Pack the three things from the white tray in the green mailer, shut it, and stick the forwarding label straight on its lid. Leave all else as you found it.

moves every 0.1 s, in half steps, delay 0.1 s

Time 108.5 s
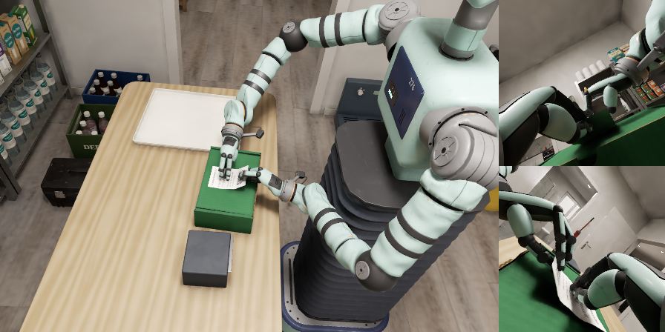C548 R499709425493582444475444421000t512539602i519543606m503541605e544644513 L511706423418545535551585511000t513464603i518458605m504456604e583685344

Rt501501500i499495498 Lt501492497i499507497m499503498
Lt500501500i500499500m498499500
Lt500502500i500499500m500498500
Rt501502501 Lt500502500i500498500m500498500
Lt501502500i500497500m500497500
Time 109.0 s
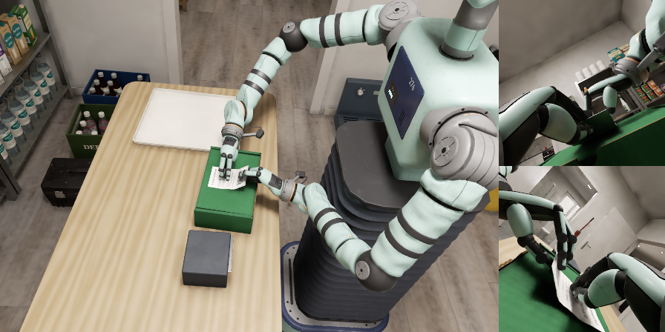C548 R499709425493582444475444421000t512539602i519543606m503541605e544644513 L511706423418545535551585511000t512467604i518457605m504454605e583685344

Lt501505500i500493500m500494500
Lt501513500i500486500m500489500
Rt501502499 Lt502515500
Lt503514500m499493501
L502498500t503510500
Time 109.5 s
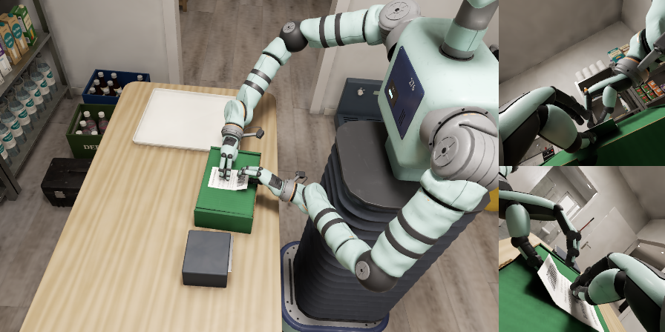C548 R499709425493582444475444421000t512540603i519544606m503541605e544644513 L511706423418545535551585511025t511481604i518443605m504443605e583685344

Lt504506500
L504498500
L514496498t504505501
L524494499t504505501
L530490497t504504501
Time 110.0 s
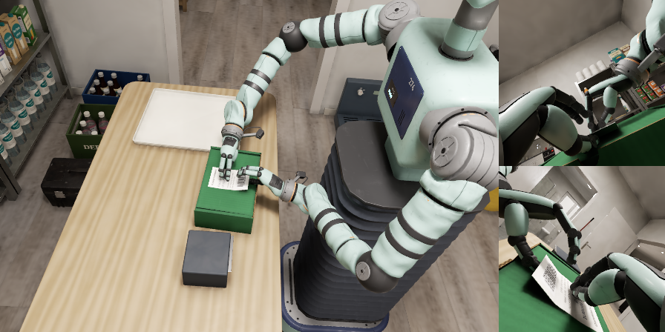C548 R499709425493582444475444421000t512540603i519544606m503541605e544644513 L512705423418545535551585511029t512483604i518442605m503442605e585686343

L532490497
L522492499t503500500
Lt503498500
Lt499494500
L498500498t498494500
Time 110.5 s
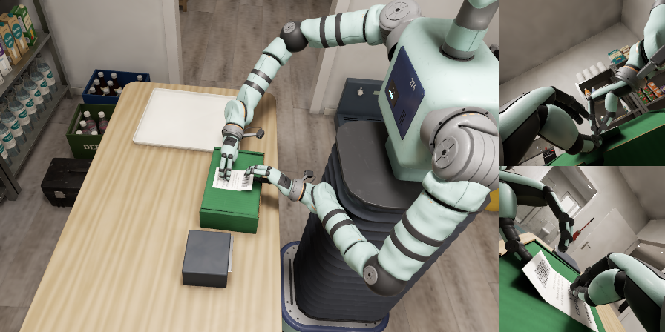C548 R499709425493582444475444421000t512540603i519544606m503541605e544644513 L517704423418545535551585511030t515485605i518442605m503442605e588686342

hold
Rt501499500i499496498m501497499
L500500498t499499500
Ri499497499m500497500
hold
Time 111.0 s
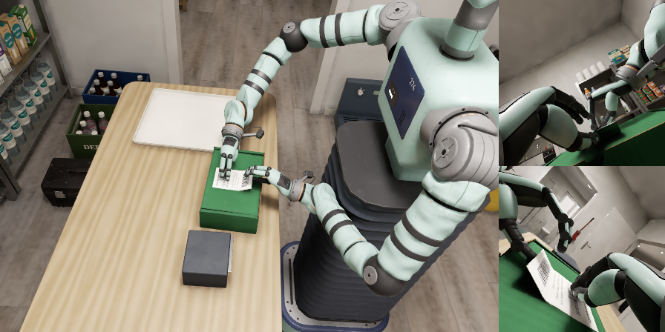C548 R499709425493582444475444421000t512539603i518544605m504541605e544644513 L517704423418545535551585511025t513480605i518442605m503442605e588686342

Rt500499500m500498500
Ri500497499 L498498500
hold
L504498498
L512494496
L510486484
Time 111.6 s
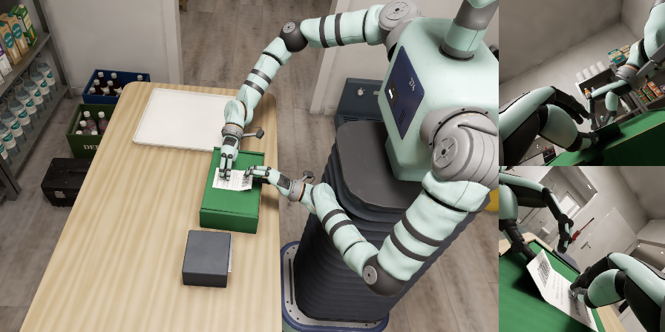C548 R499709425493582444475444421000t512538603i519544606m504541605e544644513 L517704423418545535551585511025t513480605i518442605m503442605e588686342

L503472464
R498502500 L498466440
R494488500 L499468416e504466422
R484484500502498498500t500499500 L503472402e507454412
R476492501500496498500m499500499 L505476398e513448414
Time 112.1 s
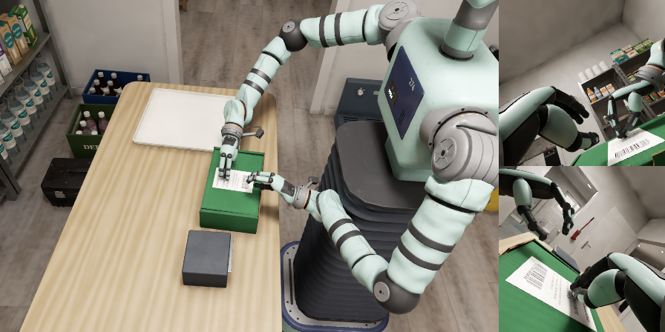C548 R498708425493583444474444421000t512538603i519544606m504541605e543644513 L518698410418545535552585511025t513480605i518442605m503442605e590681329

R480504503500496500500 L507478400e514442420
R492510502 L507478404
R500506500 L506482420
R502500502m500498500 L504488442
R508494502 L501492466500498500500
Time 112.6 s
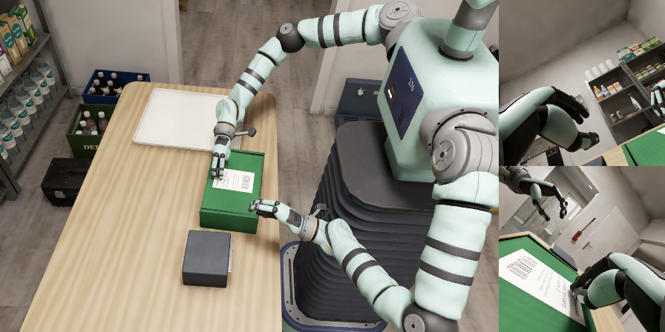C548 R494709425495583444476445420000t512538602i519544606m503541604e541643509 L519693383418545536552585511025t513480605i518442605m503442605e594666307

R516484500m501498500
R534482499m501500500 L502496500
R556488498
R570494496
R574500494
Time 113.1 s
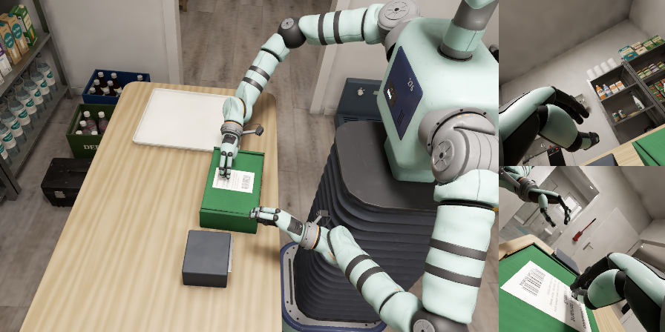C548 R501707425495583444476445420000t512537602i519544606m503541605e543642515 L519692379418545535552585512025t513480605i518442605m503442605e595662305

R560504496
R542508497
R524512499
R510514500
R504508500
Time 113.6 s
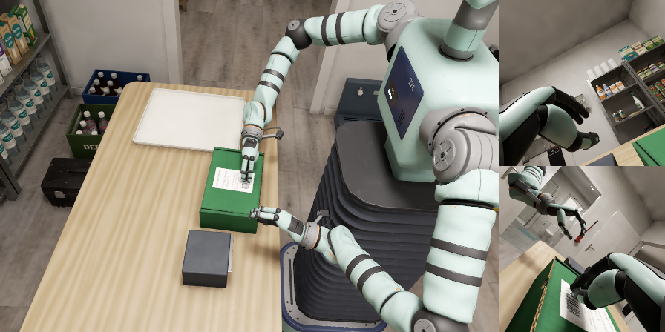C548 R514709424495583444476445420000t512537602i519544606m503541605e549647521 L519692379418545535552585512025t513480605i518442605m503442605e595663305

R502500500m500498499
R502492500
R502480500
R502478500m500499500
hold
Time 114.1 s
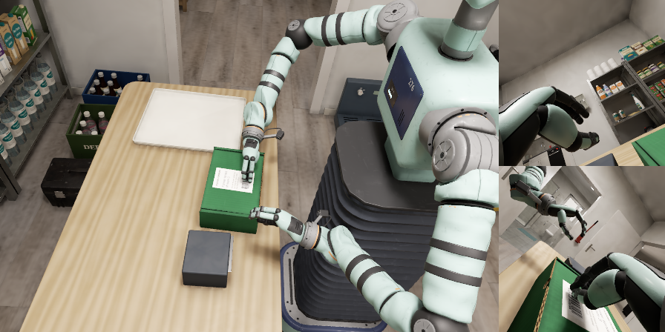C548 R514707424495583444476445420000t512537602i519544606m503540605e549645521 L519692379418545535552585512025t513480605i518442605m503442605e595663305

hold
Rm500500499
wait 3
R502496502 L504496502
hold
hold
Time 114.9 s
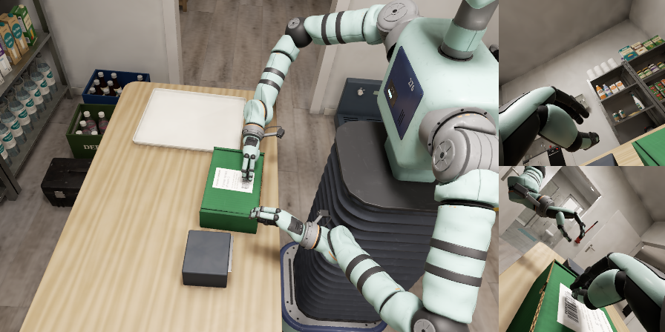C548 R515707424495583444476445420000t512537602i519544606m503541605e549645522 L519692379418545535552585512025t513480605i518442605m503442605e595663305

hold
R502480500t500497501i500502501m500502501 Lt500505500i500495500m500495500
R502462502t500484502i501514502m499515502 Lt500511500i500489500m500489500
R502444514t500469502i500528501m500526502 Lt500516500i500484500m500484500
R501434532t500467501i500529499m501531500 Lt500514500i500487500m500487500
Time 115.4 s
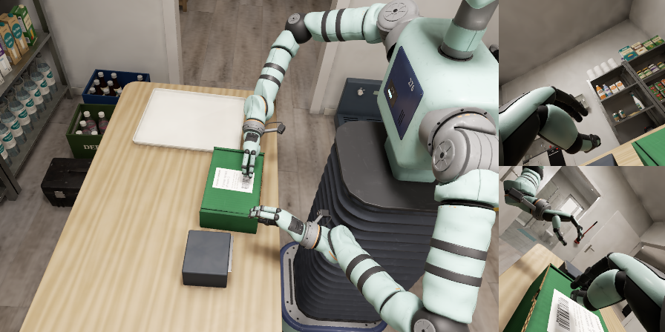C548 R515701424495583444476445420006t512530604i519550608m503548606e549642523 L519692379418545535552585512038t513485605i518435605m503435606e595663305

R502448560i499522498 Li500492500
R499468582t500488499i499512497
R499478592t500496499
R499484594t500499500
R499484590t501501500i500500499
